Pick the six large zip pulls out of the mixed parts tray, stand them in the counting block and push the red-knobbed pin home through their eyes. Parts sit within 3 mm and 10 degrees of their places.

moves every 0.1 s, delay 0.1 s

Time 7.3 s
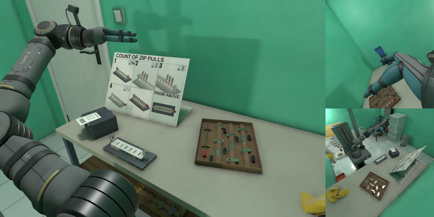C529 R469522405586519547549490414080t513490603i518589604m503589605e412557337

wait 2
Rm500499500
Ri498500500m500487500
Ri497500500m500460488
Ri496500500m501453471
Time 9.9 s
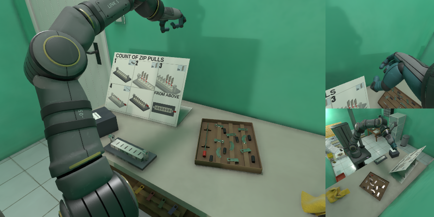C529 R507525449502578563596481520009t514523590i515552589m505537561e453521344

R537497508492474495500t502513495i502491496m500500498
R538498501492475493500t500500501i499503501m500500501
R540499495492476491500t500497501
R542502489490476490500m500500502
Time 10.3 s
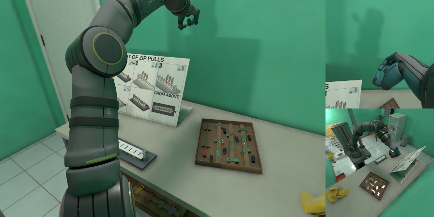C529 R518525452492584554585478547002t515528589i516550589m505537561e466521347

R545507485489476489500
R548514480488476488500
R550523475488476487500
R549534473487477488500
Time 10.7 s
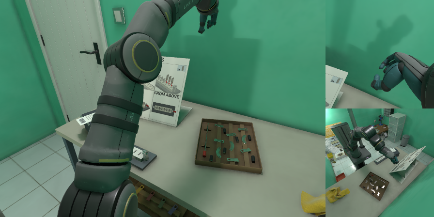C529 R537530445492593536560476576011t514523590i514556591m505537563e485525349

R546545472487480489500
R540554474488482491500
R534560477489485493500
R529564481490487495500
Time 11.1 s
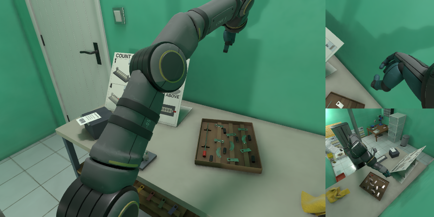C529 R553549436497598521536482591011t514523590i514556591m505537563e494529347

R525568483491489496500
R521569485492491497500e510512505
R518570487492492498500
R516570489493493498500
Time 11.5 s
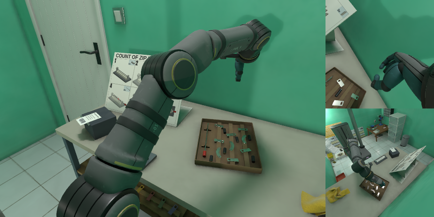C529 R562575430499599510524490597011t514523590i514556591m505537563e499533349

R515571490494493499500
R513568492496495499500
R511565495
R509558498499499499500
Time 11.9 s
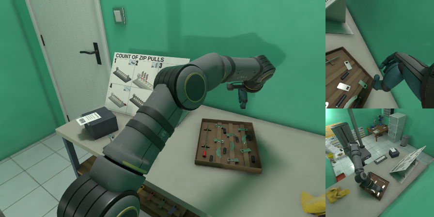C529 R567600427500600504517496598011t514523590i514556591m505537563e505541351

R506550500
R505539500
R503530500500500500500
R502519500
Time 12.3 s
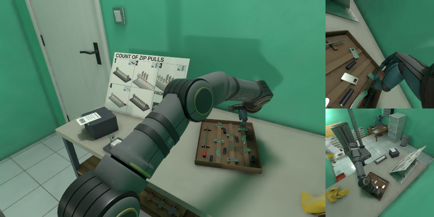C529 R569617427501600504516496599011t514523590i514556591m505537563e508549353

R501510500
hold
hold
hold
R504501499t500502500i500499500
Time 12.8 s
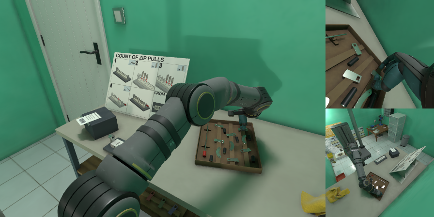C529 R569619427501600504516496599011t514523590i514556591m505537563e509550353

R508502499500499500500t501506498i501494498m500500498
R508506498t500503499i500498499m500500499
R504509499t500507497i501493497m500500498
R501510499t500498501i500502501m500500501
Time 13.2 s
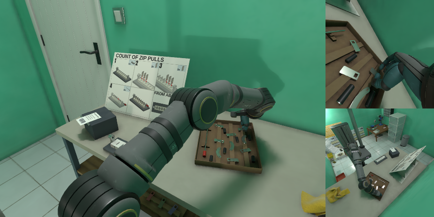C529 R571621427501600504515496599005t515527589i515553590m506537561e511554353

R500507500
Ri499504502
R500501500
hold
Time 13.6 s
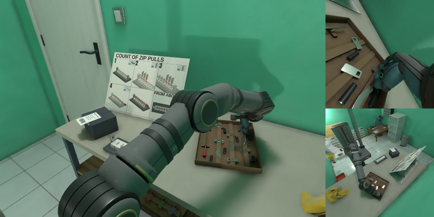C529 R571623427501600504516496599008t515525590i515555591m506537562e511554353

hold
hold
Rt500504500i501495500
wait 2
Rt500502500i500496500
